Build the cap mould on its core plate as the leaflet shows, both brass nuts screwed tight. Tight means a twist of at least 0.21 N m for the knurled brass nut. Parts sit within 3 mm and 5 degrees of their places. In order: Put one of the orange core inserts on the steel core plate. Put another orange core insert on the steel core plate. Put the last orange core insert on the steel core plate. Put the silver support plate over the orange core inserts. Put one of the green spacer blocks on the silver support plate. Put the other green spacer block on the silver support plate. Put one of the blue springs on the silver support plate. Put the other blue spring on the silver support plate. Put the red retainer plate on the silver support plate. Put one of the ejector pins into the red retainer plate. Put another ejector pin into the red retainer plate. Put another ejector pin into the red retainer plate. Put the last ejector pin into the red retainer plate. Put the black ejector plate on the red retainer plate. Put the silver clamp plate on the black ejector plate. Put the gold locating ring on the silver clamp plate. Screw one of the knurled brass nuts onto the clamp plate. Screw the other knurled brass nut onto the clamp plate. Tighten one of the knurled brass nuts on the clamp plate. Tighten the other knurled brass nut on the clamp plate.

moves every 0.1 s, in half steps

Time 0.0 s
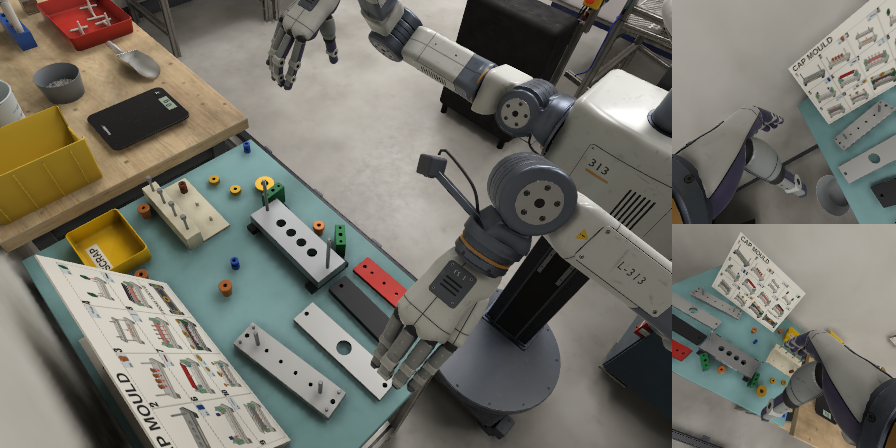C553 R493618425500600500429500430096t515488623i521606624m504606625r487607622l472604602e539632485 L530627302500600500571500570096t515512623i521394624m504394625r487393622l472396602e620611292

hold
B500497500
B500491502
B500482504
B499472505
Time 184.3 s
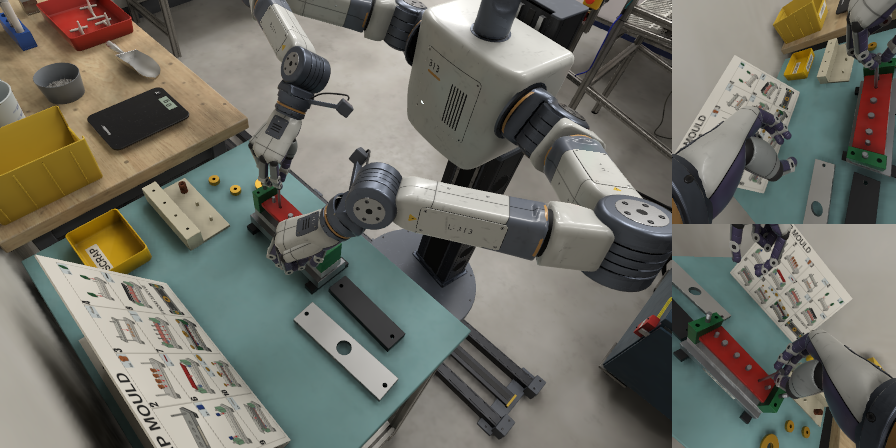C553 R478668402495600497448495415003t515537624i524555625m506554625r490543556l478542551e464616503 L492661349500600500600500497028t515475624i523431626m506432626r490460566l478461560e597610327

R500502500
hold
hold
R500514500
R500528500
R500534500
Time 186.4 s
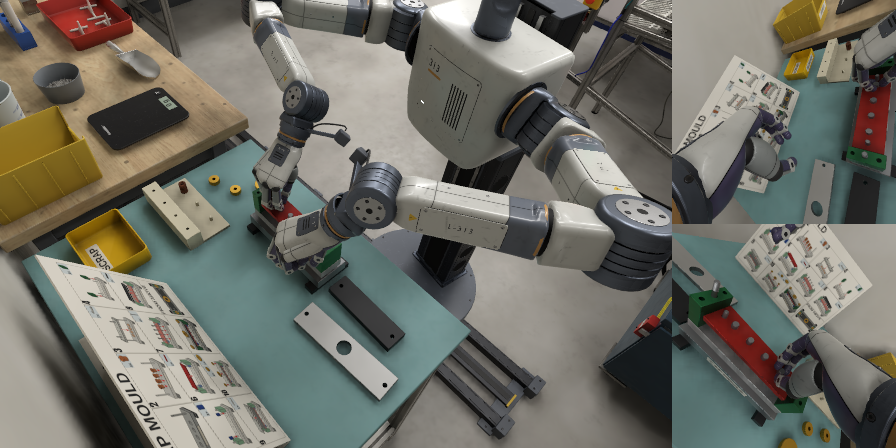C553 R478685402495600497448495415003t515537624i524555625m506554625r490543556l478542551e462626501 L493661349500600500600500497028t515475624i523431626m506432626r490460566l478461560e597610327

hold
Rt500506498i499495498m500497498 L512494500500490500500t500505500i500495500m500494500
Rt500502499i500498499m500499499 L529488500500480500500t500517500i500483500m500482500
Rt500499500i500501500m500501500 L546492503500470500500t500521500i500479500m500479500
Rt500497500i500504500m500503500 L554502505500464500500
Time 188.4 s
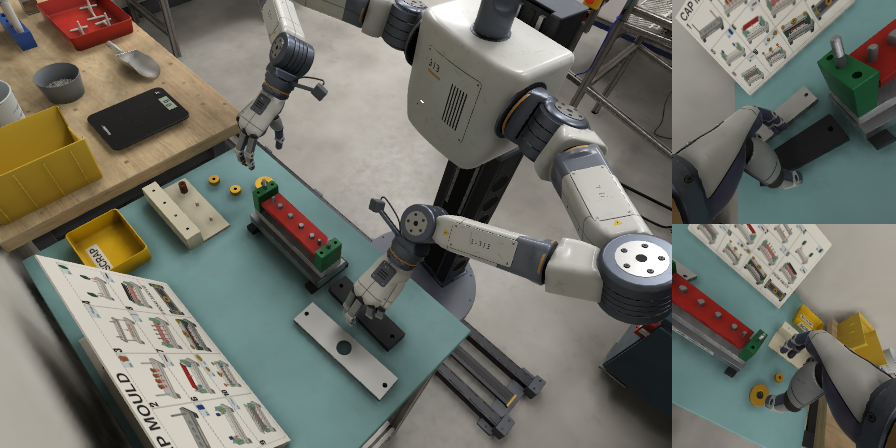C553 R466678431499600499430499428072t515503624i524590626m506590626r490540566l479539560e467623529 L525703351500600499574501567072t515497624i523410626m506410626r490460566l478461560e608625322

R478590550502512498500e511540543
R488592529
R493582516502504500500
R497568507 L500500498
R498552502
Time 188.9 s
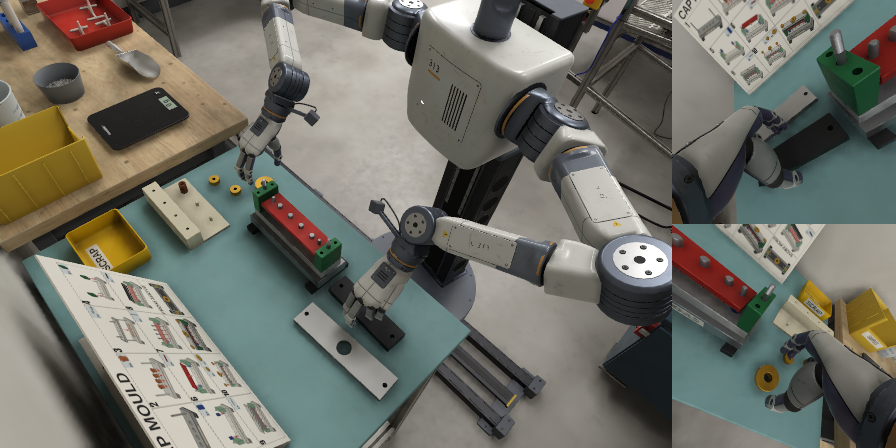C553 R464698437500600500427500432072t515503624i524590626m506590626r490540566l479539560e469632535 L525704350500600499574501567072t515497624i523410626m506410626r490460566l478461560e608626322

R500538500
R500530500
R500518500
hold
hold
hold
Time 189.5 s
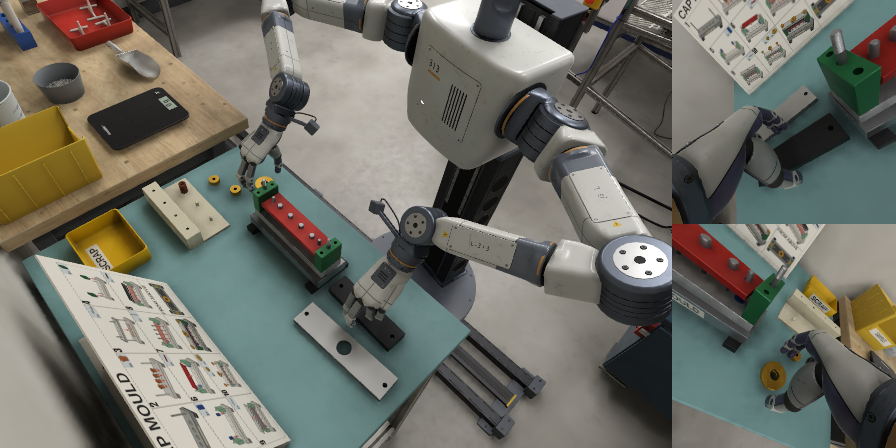C553 R464703437500600500427500432072t515503624i524590626m506590626r490540566l479539560e468636534 L525704350500600499574501567072t515497624i523410626m506410626r490460566l478461560e608626322

L500510500t500495500i500503500m500505500
L500522502
L500526502t500495500m500505500
L500522500502500500500t500495500i500503500m500505500
L500516498m500505500e500520500
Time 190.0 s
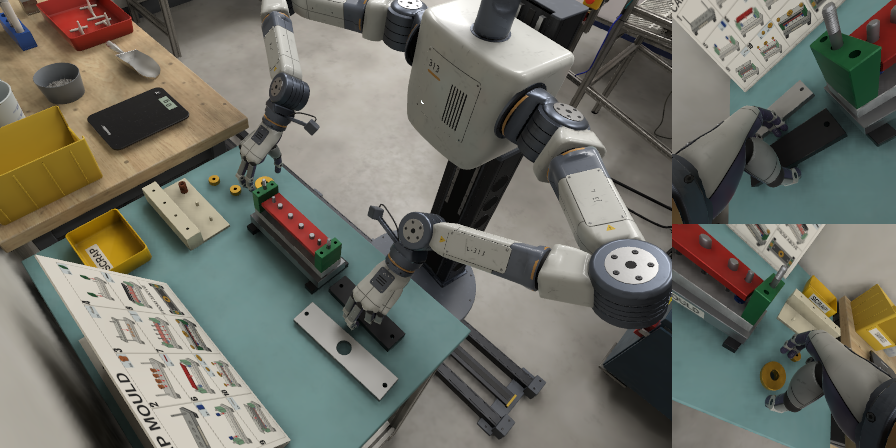C553 R464703437500600500427500432072t515503624i524590626m506590626r490540566l479539560e468636534 L525709351500600500574500567060t515490624i523414626m506417626r490460566l478461560e607628322

L500514500t500496500i500503500m500505500e502524500
Re500498498 Lt500496500i501503500m500506500
Lt500496500i501503500m500506500
Lt500496500i500504500m500505500
Lt500496500i500504500m500500499
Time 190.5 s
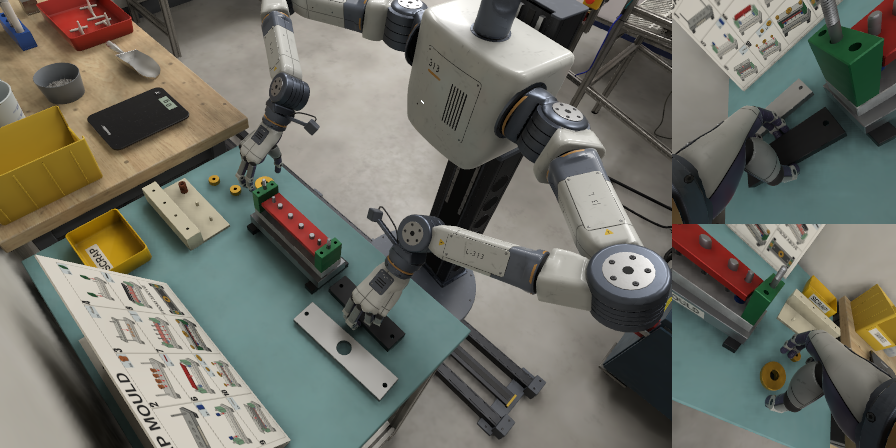C553 R464703437500600500427500432072t515503624i524590626m506590626r490540566l479539560e468635534 L525710351500600500574500567050t515486624i524418626m506423626r490460566l478461560e607630322

Lt500501500i500504500
Li500505500
L500502500i500506500
hold
Lt500498500i500502499
Lt501489499i499505499m500504500r500500499l500499499
Lt501480497i499510498m500509498r500500497l501500497
Lt502475495i499513498m500511497l501499497
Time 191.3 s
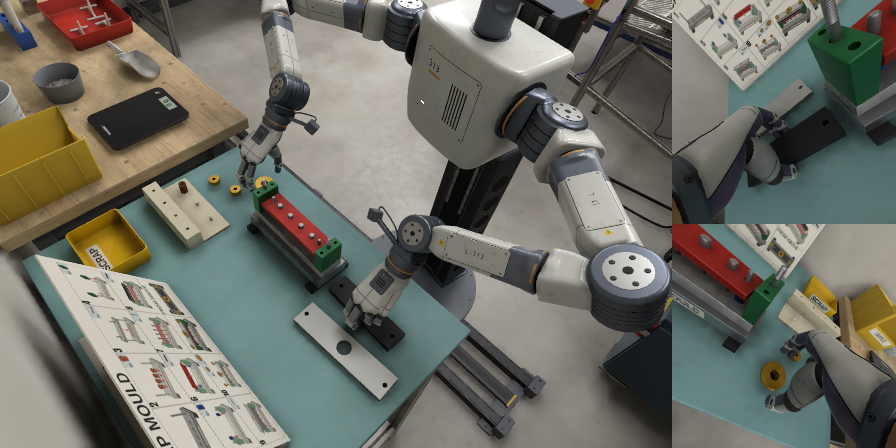C553 R464703437500600500427500432072t515503624i524590626m506590626r490540566l479539560e468635534 L525710351500600500574500567046t515484624i524423625m506423625r490460565l478461559e607631322

Lm500511497r500500497
Lt502476495i499515498m500513497r500500497l501499497
hold
L500498500r500500497
L500488500r500500497l500500498
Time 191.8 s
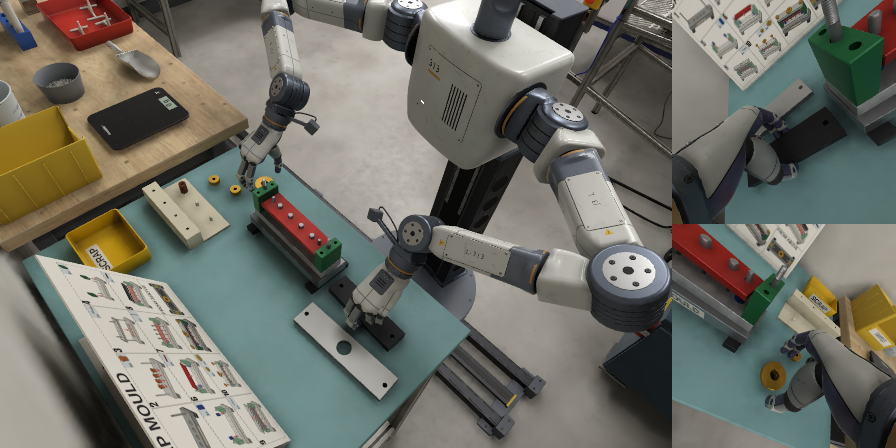C553 R464703437500600500427500432072t515503624i524590626m506590626r490540566l479539560e468635534 L525710351500600500574500567045t515483624i524424626m506424625r490460560l479460554e607631322

L500472500
L500452500t502475494m499511497r500499498l500500498
L500436500
L500416500
L498398500r499499499l500499499
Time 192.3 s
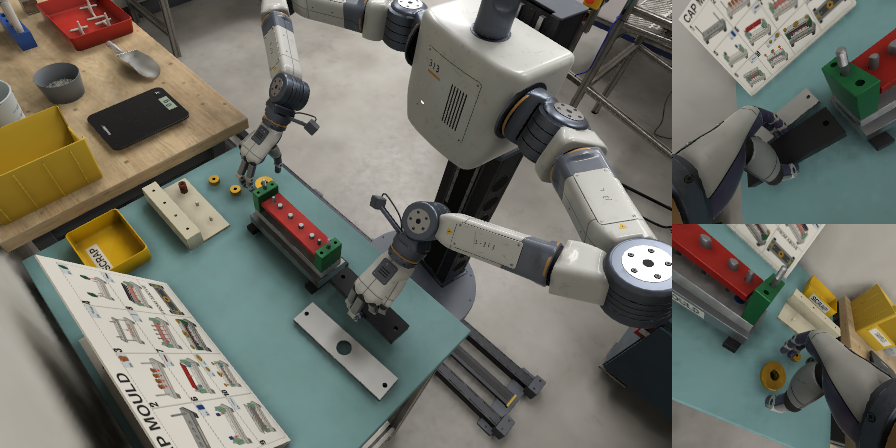C553 R464703437500600500427500432072t515503624i524590626m506590626r490540566l479539560e468635534 L525698351500600500574500567044t515483624i524424626m506424625r491459558l479460552e611626322

L495386505e512452510
L490386512e500448510
L473394528i498514497r500499499l500499499e471446510
L454414546e433444514
L434448567e399448517
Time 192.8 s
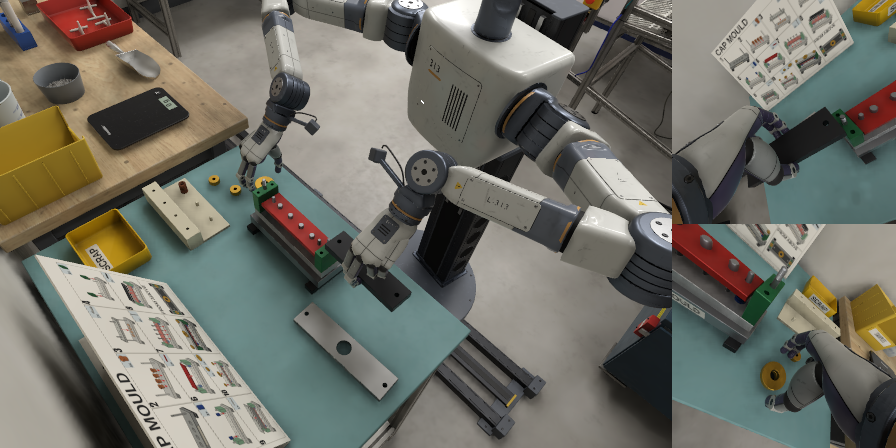C553 R464703437500600500427500432072t515503624i524590626m506590626r490540566l479539560e468635534 L521672356500600500574500567044t515483624i524424626m506424625r490458556l478458551e607614325

L420476580500498500500e375454526
L415494585e366464536
L417498584e372472545
L420500586e378482552
L421500584e387490556
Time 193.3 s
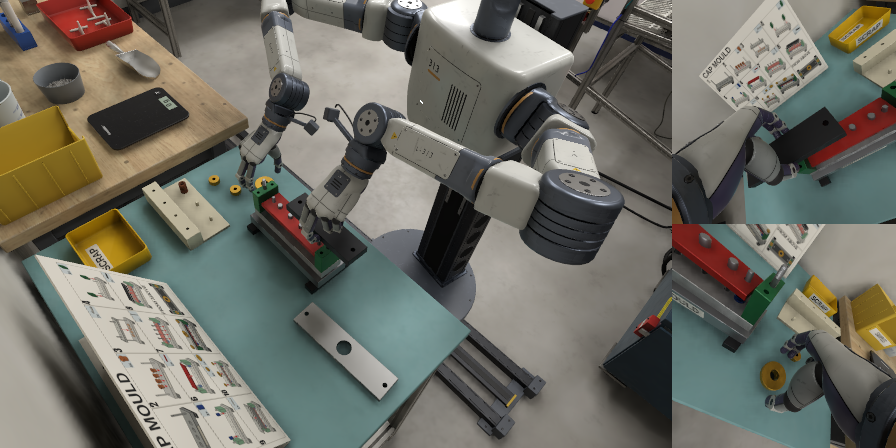C553 R464703437500600501427500432072t515503624i524590626m506590626r490540566l479539560e468635534 L500669377500600500573500568044t515483624i524424626m506424625r490458556l478458551e576605334

L428510576e400496557
L440520564
L459530541500498500500
L476534523
L490532510
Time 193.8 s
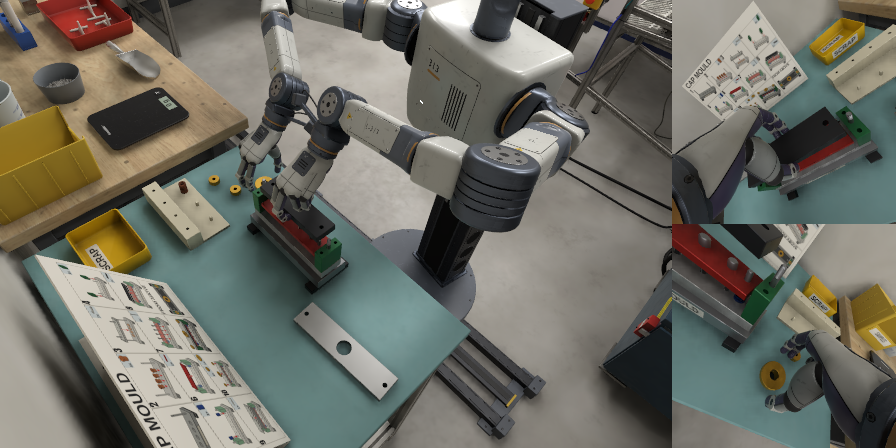C553 R464703437500600500427500432072t515503624i524590626m506590626r490540566l479539560e468635534 L487675391501600500573499569044t515483624i524424626m506424625r490458556l478458551e557607345

L497526505
L500514502
hold
L502498500
hold
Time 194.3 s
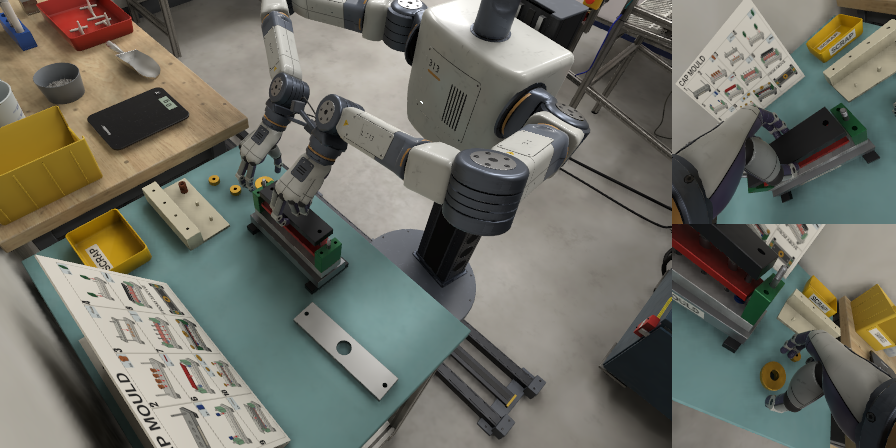C553 R464703437500600500427500432072t515503624i524590626m506590626r490540566l479539560e468635534 L486679392500600500573500569044t515483624i524424626m506424625r490458556l478458551e555609346

hold
Lt501475495r500499500
hold
hold
L500502500500502502500
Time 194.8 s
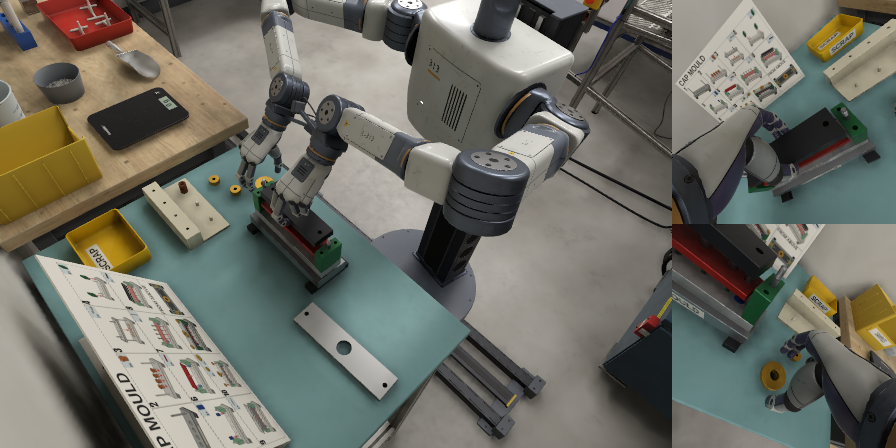C553 R464703437500600500427500432072t515503624i524590626m506590626r490540566l479539560e468635534 L487679391500600500573500569044t514484624i524424626m506424625r490457556l478458551e555609346

L498506500498502502500
L498508500
L498506500
L500506500500500502500
L500506500
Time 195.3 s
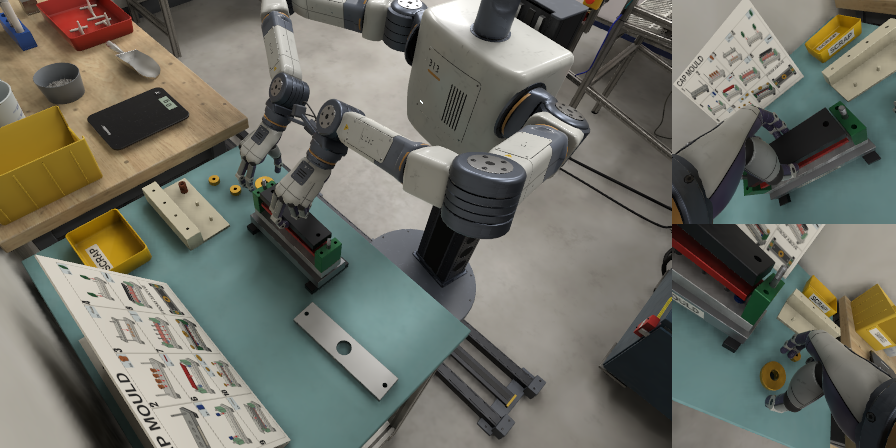C553 R464703437500600500427500432072t515503624i524590626m506590626r490540566l479539560e468635534 L486681391499600500573501568044t514484625i524424626m506424625r490457556l478458551e555611345

L502506500
L500504500
hold
L500500500
hold
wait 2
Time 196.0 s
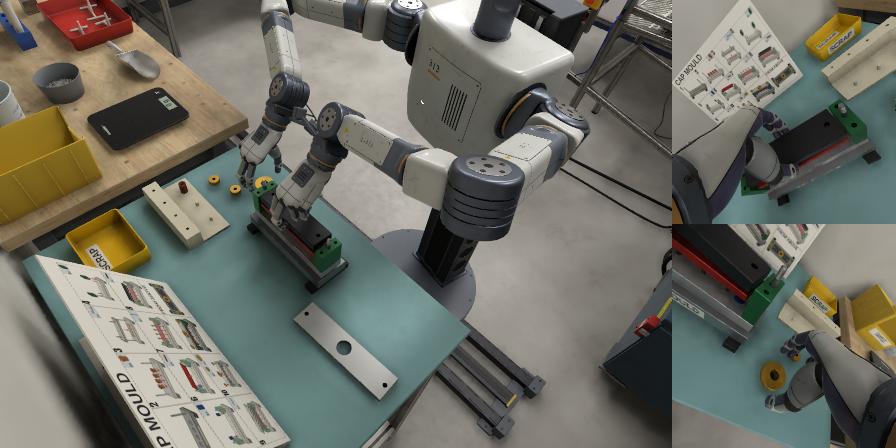C553 R464703437500600500427500432072t515503624i524590626m506590626r490540566l479539560e468635534 L486683391499600500573501568044t514484624i524424626m506424625r490457556l478458551e555612345

L500498502
hold
L500498502500498500500
hold
L502500502500498500500
L500500502
L500502502
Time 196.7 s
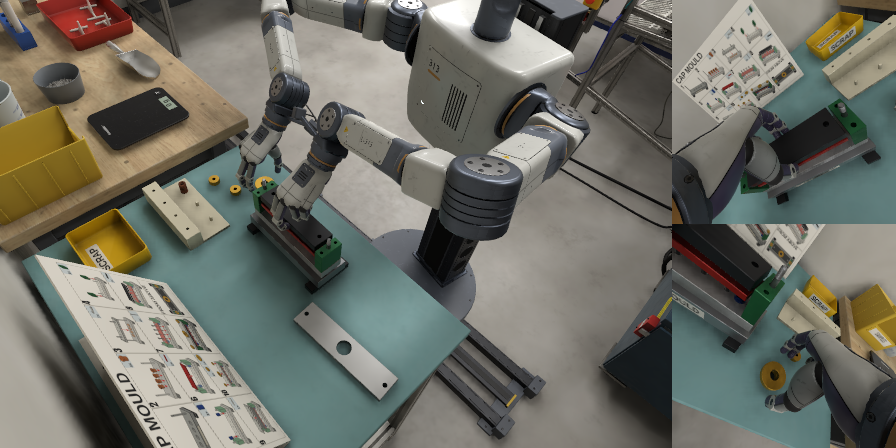C553 R464703437500600500427500432072t515503624i524590626m506590626r490540566l479539560e468635534 L486683392499600500572501569044t514484625i524424626m506424625r490457556l478458551e554612346

hold
L500502502
L500502500
hold
hold
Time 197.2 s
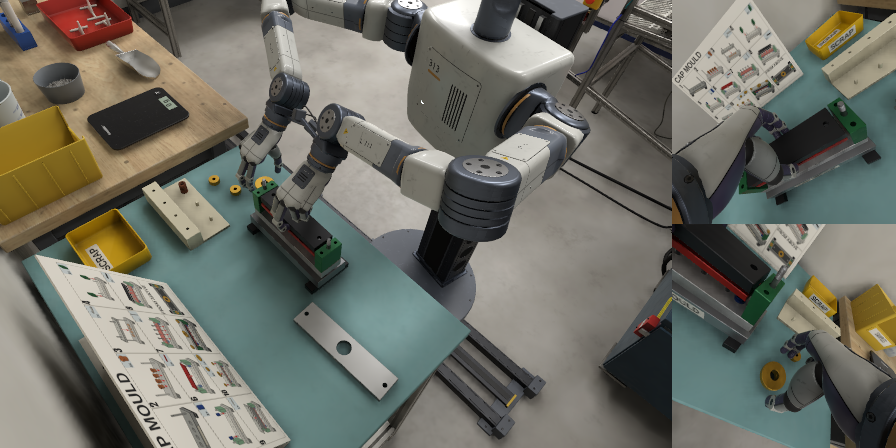C553 R464703437500600500427500432072t515503624i524590626m506590626r490540566l479539560e468635534 L486684392499600500572501569044t514484624i523424626m505424625r490457556l478458551e554612346

hold
L500502500500502500500t503475494i499513497e500494502
L500506498
L500504500500502500500
hold
hold
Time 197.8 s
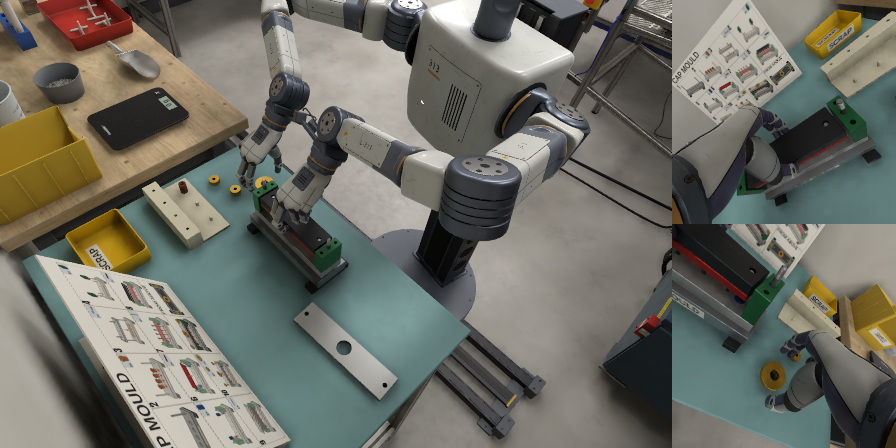C553 R464703437500600500427500432072t515503624i524590626m506590626r490540566l479539560e468635534 L486685391499600500573501568045t515484624i524424625m506424625r490457556l478458551e554612346

L500500500t502481497i499510499m500509498
Lt500494499i500503499m500503499
Lt500501500i500499500m500499500
Lt500503500i500497500m500497500
Lt500505500i500495500m500495500
Lt500516500i500483500m500483500r500501502l500502504
L500500500i500485500m500486500r500502506l500501503
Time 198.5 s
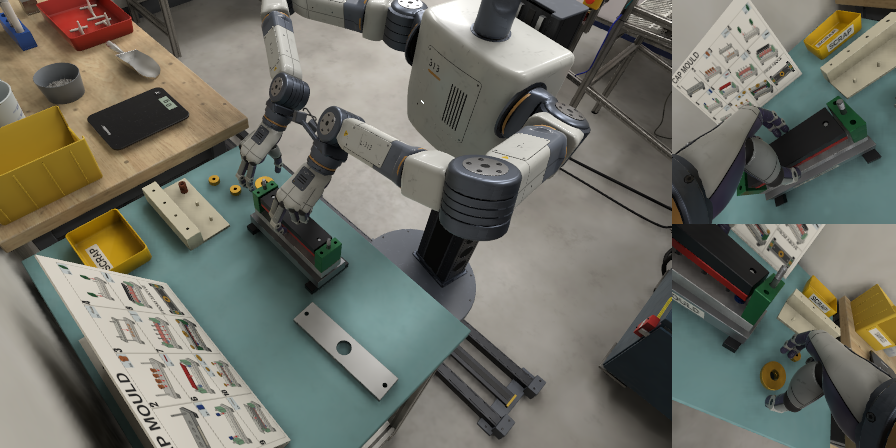C553 R464703437500600500427500432072t515503624i524590626m506590626r490540566l479539560e468635534 L486685391499600500573501568068t515495625i524412626m506412626r490458557l478459552e554612346

Lt500510500i500490500r500501504l501502506
Lt500502500m501498500l500500503
Lr500500502l500500503
L500498500l500500502
L500484500r500500502
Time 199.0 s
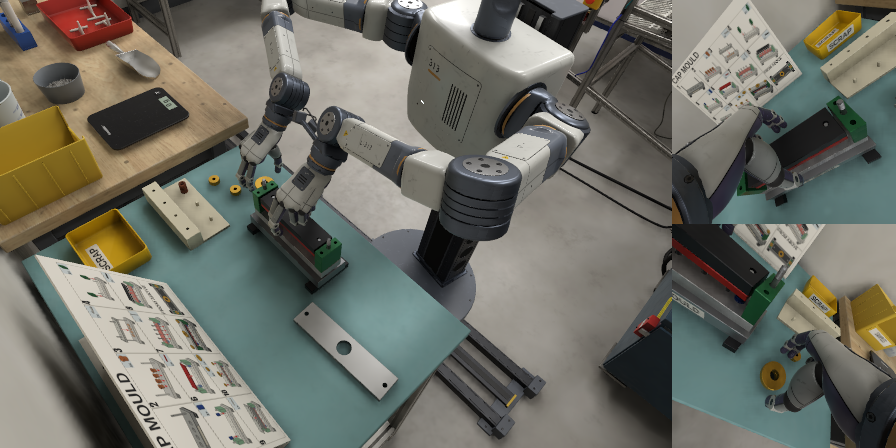C553 R464703437500600500427500432072t515503624i524590626m506590626r490540566l479539560e468635534 L486685391499600500573501568078t514500625i524406626m507407625r490459562l478460558e554612346

L502468498r500500502
L506452491r500500502l500500501
L512444477r500500502
L522444448500498500500e556472472
L535452423r500501501l501500501e577478458
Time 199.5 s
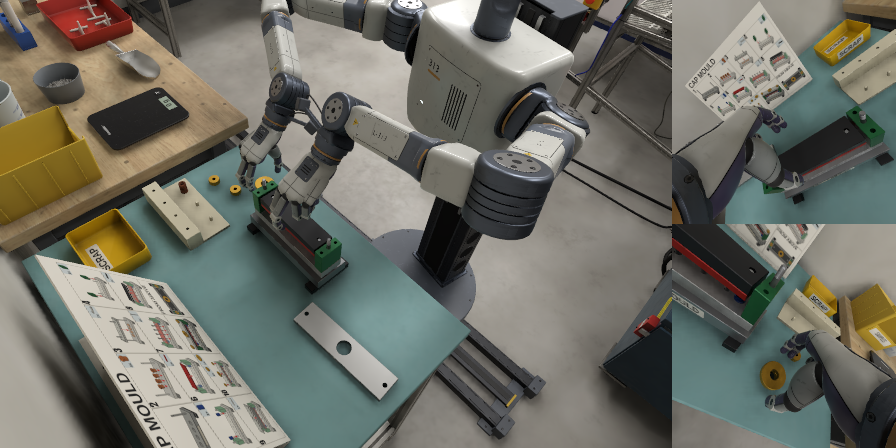C553 R464703437500600500427500432072t515503624i524590626m506590626r490540566l479539560e468635534 L489672384498600500573501569078t515500625i524406626m507407625r490459565l478460559e561607342

L546470405500496500500r500501501e590492451
L547488400l501501501e592508450
L548504396500496498500e594520452
L546510399500496498500e593522458
L546518399500496498500e591526465
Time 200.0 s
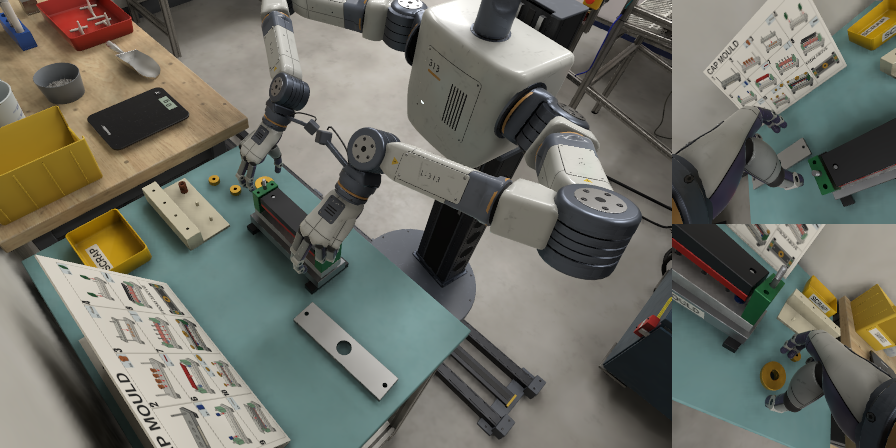C553 R464703437500600500427500432072t515503624i524590626m506590626r490540566l479539560e468635534 L501671359499600500571501571078t515500625i524406626m507407625r490460566l479461560e585609330

L545524401500496500500e588530472
L545540403500496500500e579536478
L543554410
L537570421500498500500
L529582435500496500500
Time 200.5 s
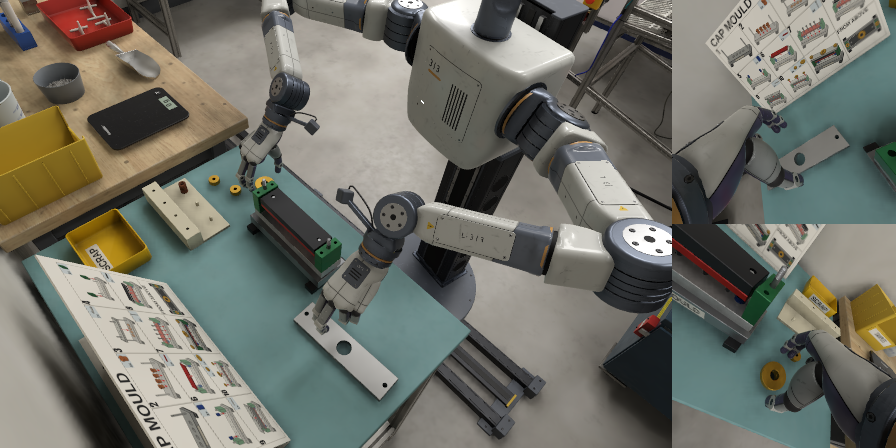C553 R464703437500600500427500432072t515503624i524590626m506590626r490540566l479539560e468635534 L511684336499600500569500572078t515500625i524406626m507407625r490460566l479461560e604618324

L521586453
L513580473e507532494
L507568486e497522496
L503554493e493516497
L502542498
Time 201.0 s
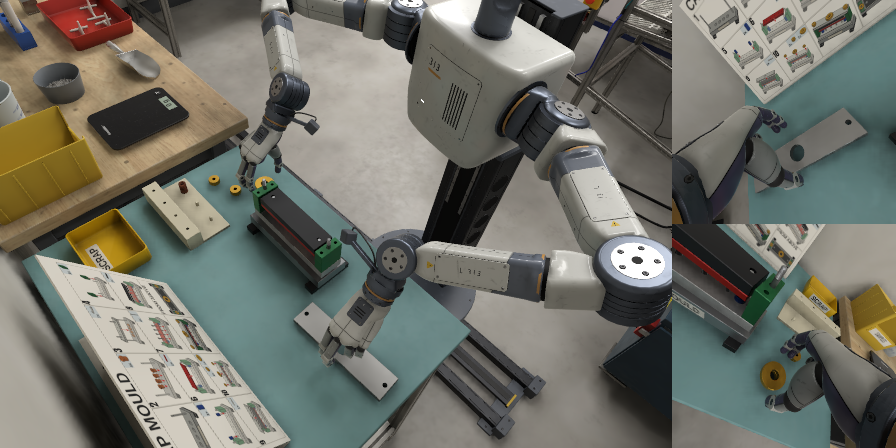C553 R464703437500600500427500432072t515503624i524590626m506590626r490540566l479539560e468635534 L514702330499600500568500573078t515500625i524406626m507407625r490460566l479461560e606626322

L500530500
L500516500
hold
hold
L500500500
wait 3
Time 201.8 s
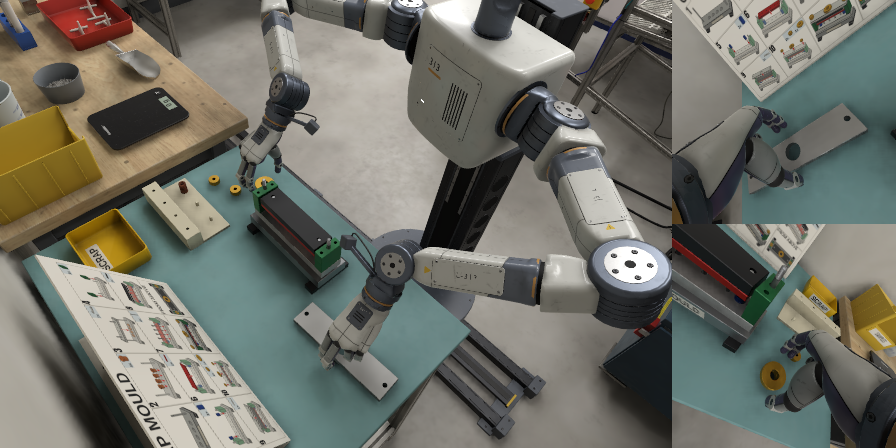C553 R464703437500600500427500432072t515503624i524590626m506590626r490540566l479539560e468635534 L514705330499600500568501573078t515500625i524406626m507407625r490460566l479461560e605628322

L500510500500500498500t500497500i500504500m500505500
L500518500
L500522500t500497500m500505500
R500500500 L500518500t500497500i500504500m500505500
L500516500t500497500m500505500
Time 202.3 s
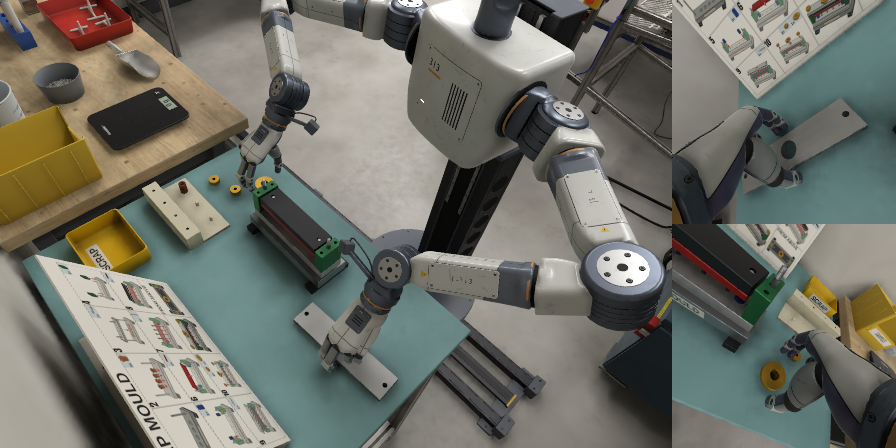C553 R464703437500600500427500432072t515503624i524590626m506590626r490540566l479539560e468635534 L514709330500600500568500573068t515496625i524412626m507414625r490460566l479461560e604629322

L500512500t500497500i500503500m500505500
L500506500t500497500i500504500m500505500
Lt500497500m500505500
Lt500497500i500504500m500505500
Lt500497500i500504500m500505500
Lt500497500i500504500m500501500
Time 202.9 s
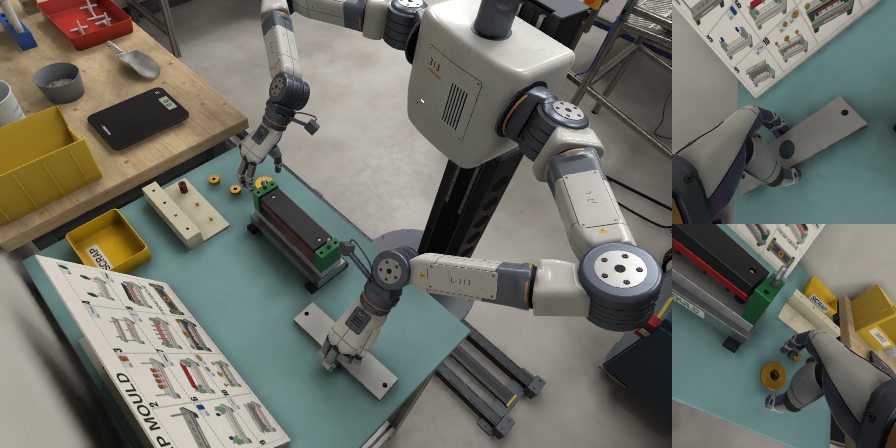C553 R464703437500600500427500432072t515503624i524590626m506590626r490540566l479539560e468635534 L514710330500600500568500573058t515491625i524418626m507420625r490460566l479461560e604630322

Lt500497500i500504500
Lt500496500i500505500
Li500505500
Lt500500499i500501500
Lt501490499i499505499m500506499r500500499l500500499
Lt501479497i499511498m499511497r500500497l500500497
Lt502471494i499515497m499515496l501500497
L500502500t502472495r500500497
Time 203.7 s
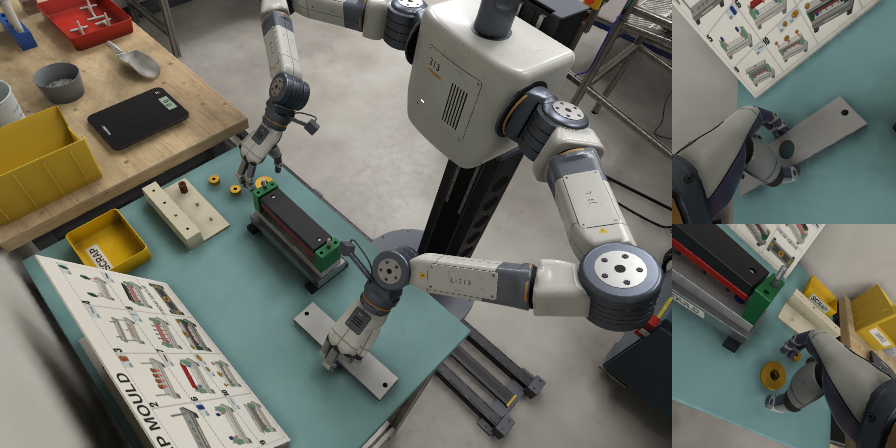C553 R464703437500600500427500432072t515503624i524590626m506590626r490540566l479539560e468635534 L514710330500600500568500573050t515487624i524421625m506421625r490460563l479461557e604630322

Lt502471494i499516497m500515496r500500497l501499497
hold
L500500500t502471494r500500497
L500490500r500500497l500500498
L500474500
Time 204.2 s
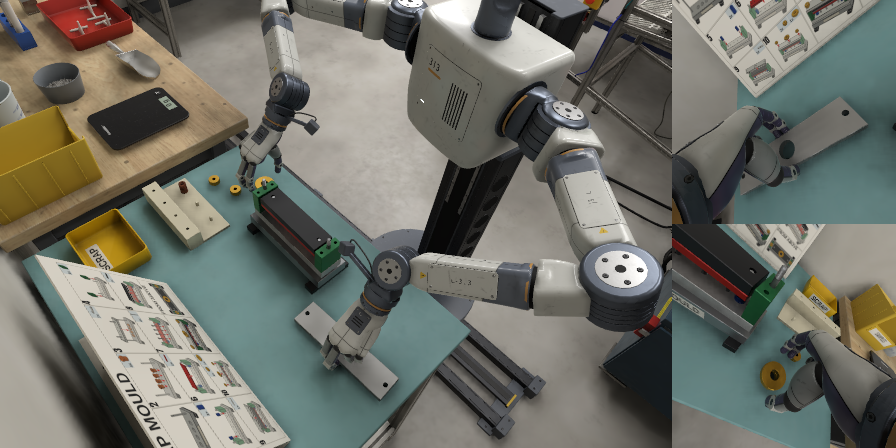C553 R464703437500600500427500432072t515503624i524590626m506590626r490540566l479539560e468635534 L514709330500600500568500573050t515487624i524422625m507422625r491460559l479460554e604630322

L498454500r500499498l500500498
L498440502e513470501
L496422509e507464505
L491410518r499499499l500499499e503462505
L483404536e491462506
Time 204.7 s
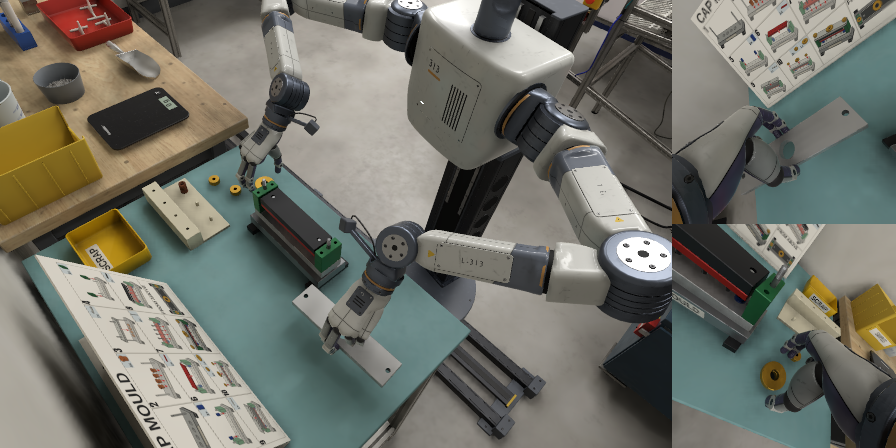C553 R464703437500600500427500432072t515503624i524590626m506590626r490540566l479539560e468635534 L513692333500600500568500573050t515487624i524422625m507422625r490459557l479460552e606624323

L474408554500502500500e473458508
L467422570r500499499l500499499e451456512
L462434581500504500500e436456517
L457448590e428460519
L457456597500504500500e416462528
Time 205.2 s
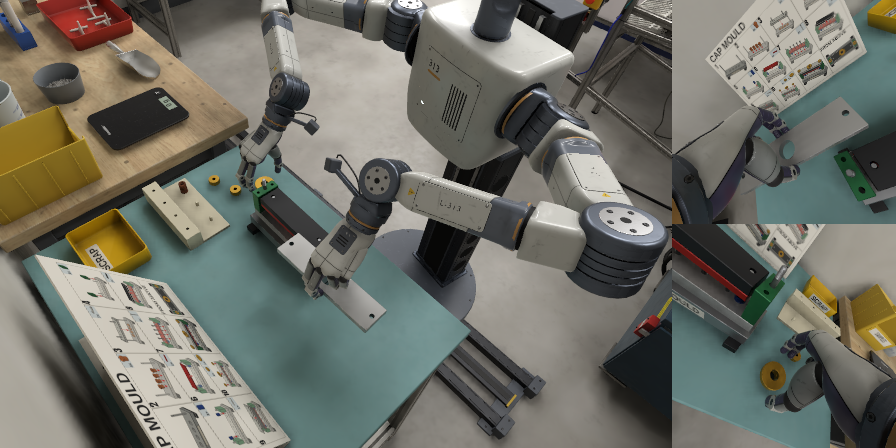C553 R464703437500600501427500432072t515503624i524590626m506590626r490540566l479539560e468635534 L504675352500600500570500572050t515487624i524422625m507422625r490458556l478458551e594613326

L455466599e412466530
L455474599500504498500e412470537
L453482600e409474543
L453486600502504500500e412478549
L459490590e422484547
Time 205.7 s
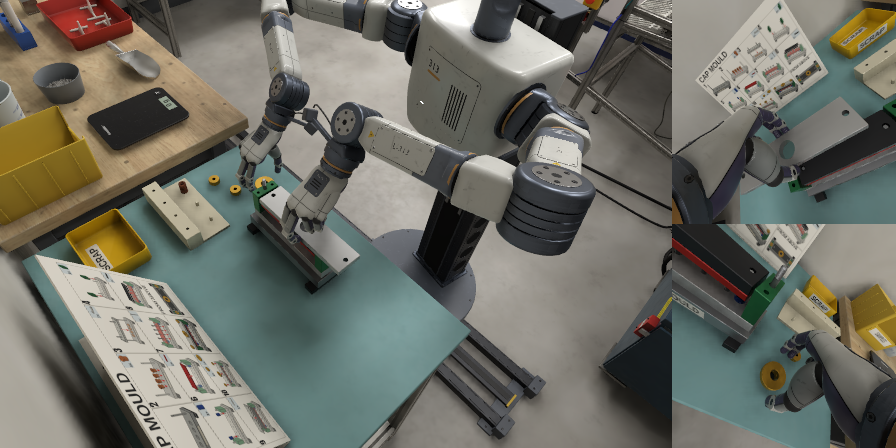C553 R464703437500600501427500432072t515503624i524590626m506590626r490540566l479539560e468635534 L493670377501600500572500570050t515487624i524422625m507422625r490458556l478458551e571606336

L465492579500502502500e434488544
L471494567500502500500e443492540
L474496554e454496534
L485504534500502500500e470500523
L495512515e486504509
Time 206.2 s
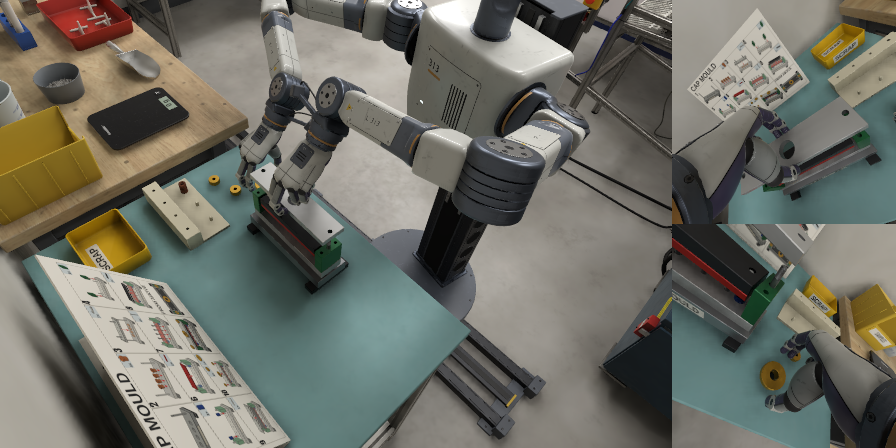C553 R464703437500600500427500432072t515503624i524590626m506590626r490540566l479539560e468635534 L487670391501600500573500569050t515487624i524422625m507422625r490458556l478458551e558604346

L501510504e496504501
Le500502500
L500498500
hold
hold
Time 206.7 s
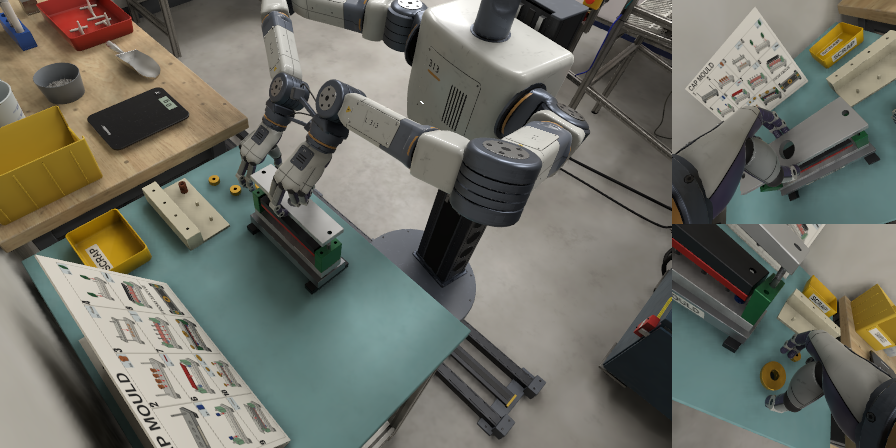C553 R464703437500600500427500432072t515503624i524590626m506590626r490540566l479539560e468635534 L487671391500600500573500569050t515487624i524422625m507422625r490458556l478458551e557605346

hold
hold
L500502500
L500506498
L500508498
L500506498502498500500
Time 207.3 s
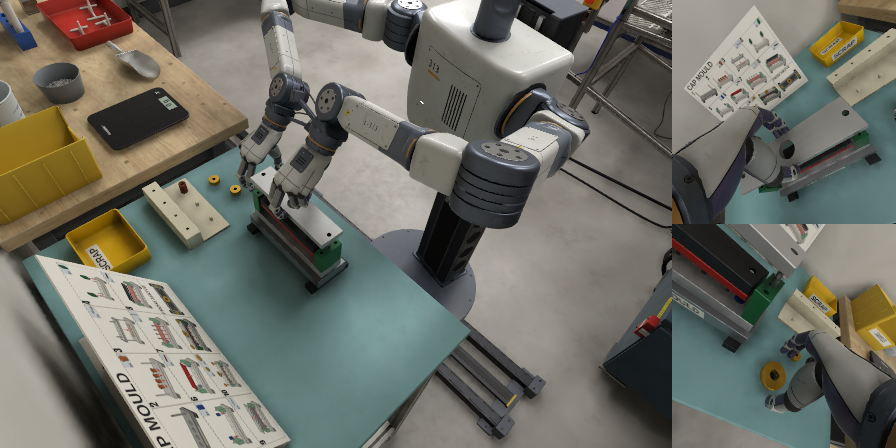C553 R464703437500600500427500432072t515503624i524590626m506590626r490540566l479539560e468635534 L486673391500600500573500569050t515487624i524422625m507422625r490458556l478458551e557606346

L500506500
L500504502
L500506502
L500506502
hold
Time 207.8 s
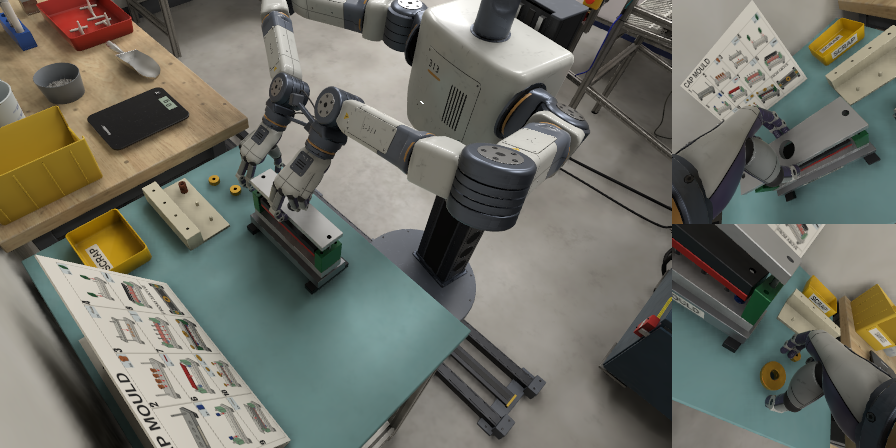C553 R464703437500600500427500432072t515503624i524590626m506590626r490540566l479539560e468635534 L486675391501600501572499569050t515487624i524422625m507422625r490458556l478458551e556607346

Lt503470494r500499499
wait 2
L500506500
L500514500
L502520500
L500520500
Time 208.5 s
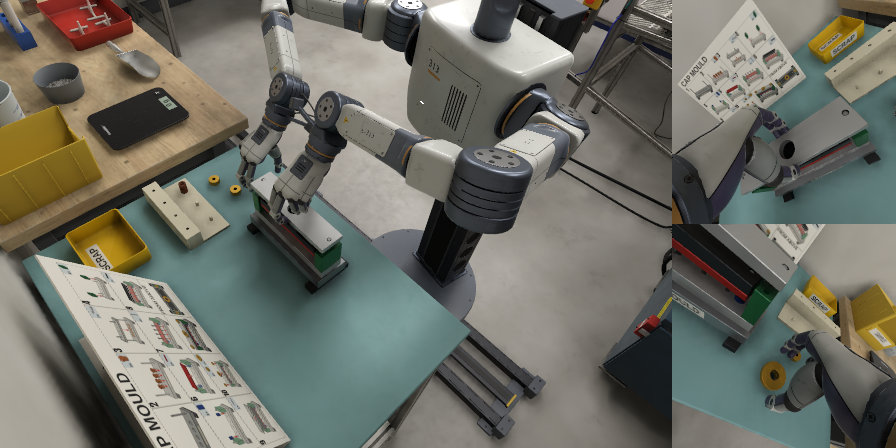C553 R464703437500600500427500432072t515503624i524590626m506590626r490540566l479539560e468635534 L486677391501600501572499569050t515487624i524422625m507422625r490457556l478458551e556608346

L500518500
L500512500
L502508500
hold
L500508500
hold
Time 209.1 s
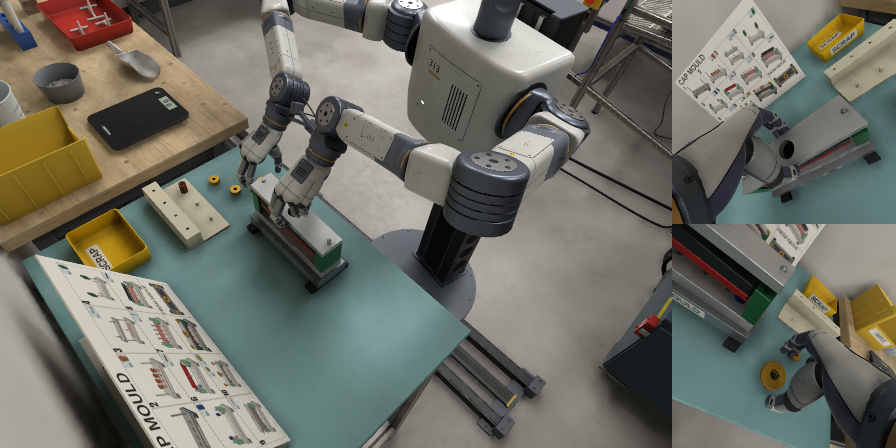C553 R464703437500600500427500432072t515503624i524590626m506590626r490540566l479539560e468635534 L486679391500600501572500569050t515487624i524422625m507422625r490457556l478458551e555610345

hold
L502504500
L502502500
L502502500
L502502502500502500500
L504502501
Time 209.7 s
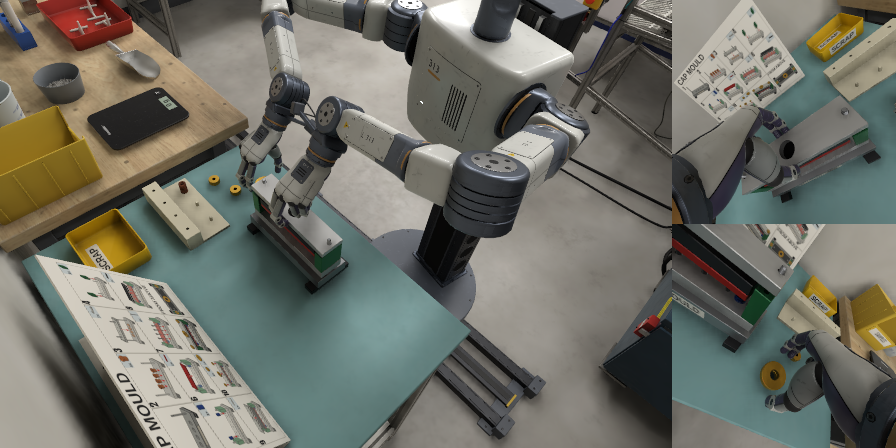C553 R464703437500600500427500432072t515503624i524590626m506590626r490540566l479539560e468635534 L487680391500600501573499569050t515487624i524422625m507422625r490457556l478458551e556610345

hold
L502498500e499492504
hold
L500500500
hold
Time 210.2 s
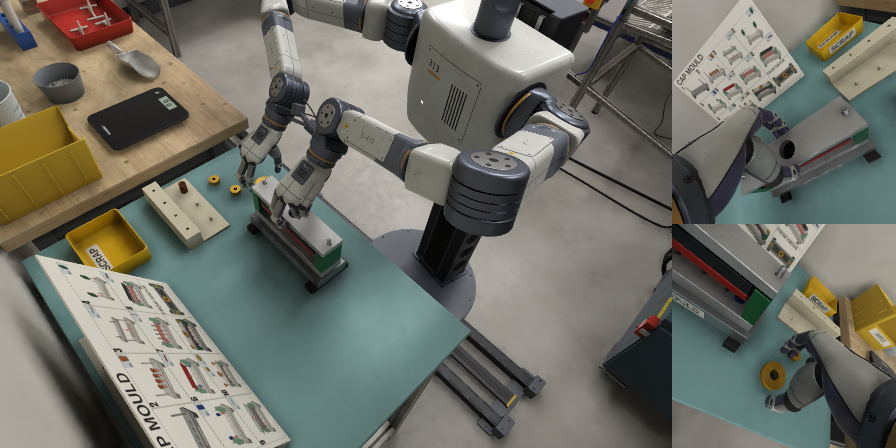C553 R464703437500600500427500432072t515503624i524590626m506590626r490540566l479539560e468635534 L487681391500600501573499569050t515487624i524422625m507422625r490457556l478458551e556609345

L498500500
L498498500500498500500
hold
L500498502
hold
hold
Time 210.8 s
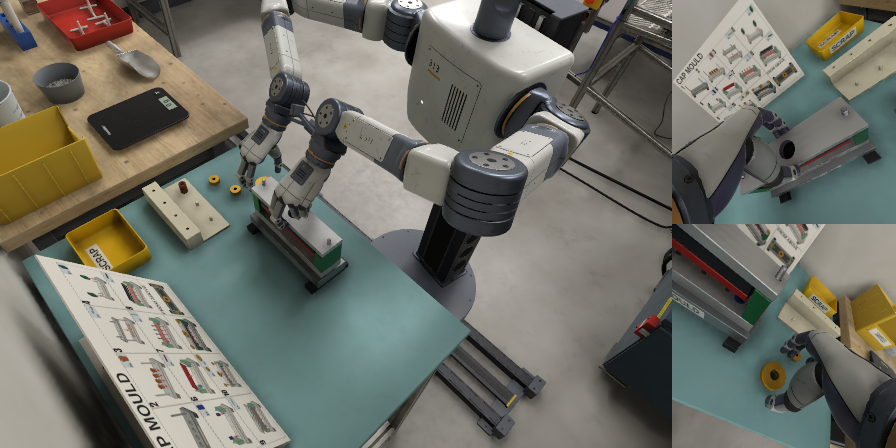C553 R464703437500600500427500432072t515503624i524590626m506590626r490540566l479539560e468635534 L486681391500600501572499569050t515487624i524422625m507422625r490457556l478458551e555610346

R500510500t500505500i500496500m501495500 L500500500t502477496i499511499m499511498
R500518500 Lt500492500i500504500m500504500
R502522502498500500500t500505500 Lt500501500i500499500m500499500
R500518500t500504500i500496500m500495500 Lt500503500i500497500m500497500
R500516500t500504500i500496500m500495500 Lt500505500i500495500m500495500
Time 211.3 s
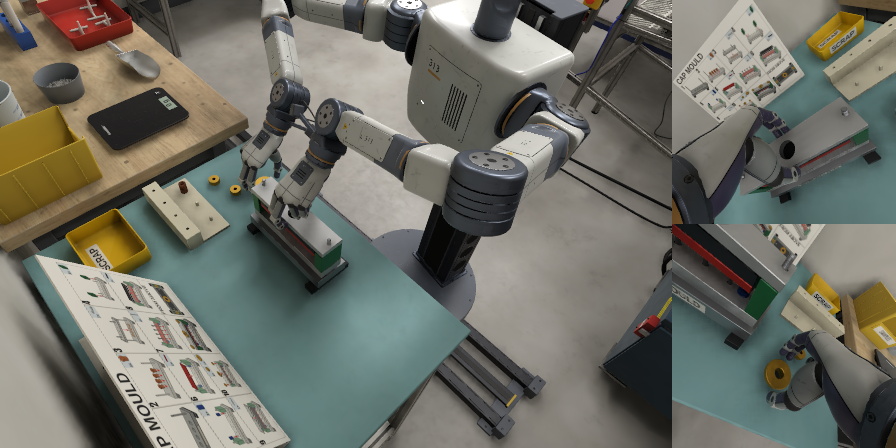C553 R464707437500600500427500432060t515509624i524585626m507584626r490540566l479539560e468637534 L486681391500600501572499569056t515490625i524420625m507419625r490457556l478458551e555610346

R500512500t500504500i500496500m500494500 Lt500508500i500490500m500490500r500502504l500501504
Rt500504500i500496500m500494500 Lt500506500i500493500m500493500r500501503l500501503
R500502500t500504500i500495500m500494500 L500498500t500502500r500502507l501502506
Rt500504500i500495500m500494500 L500484500r500501504l500500503
Rt500504500i500495500m500494500 L502466500l500500503
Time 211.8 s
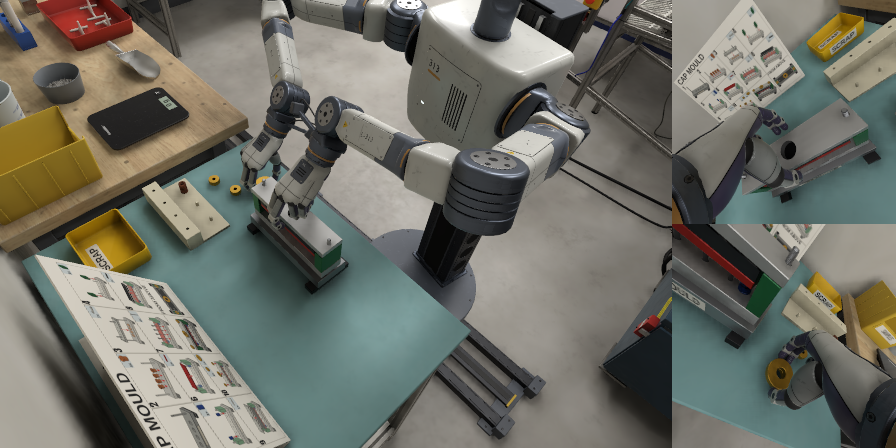C553 R464709437500600500427500432047t515515624i524578626m507576626r490540566l479539560e468638534 L486679391500600501572499569069t515495625i524412625m507412625r490460562l478460556e555609346

Rt500504500i500494500m500499499 L505448495498502500500r500500502l500500502
Rt500499500i500494500 L516436489500504500500
Rt499500500i500499500m500498499 L537430474500510500500r500500502e560464473
Rt500506499i499497499m500494499r500500499l500500499 L561432457500516500500r500500502l500500501e589468457
Rt501513499i499495499m500492499r500500497l501500497 L578446443500520500500e613486444
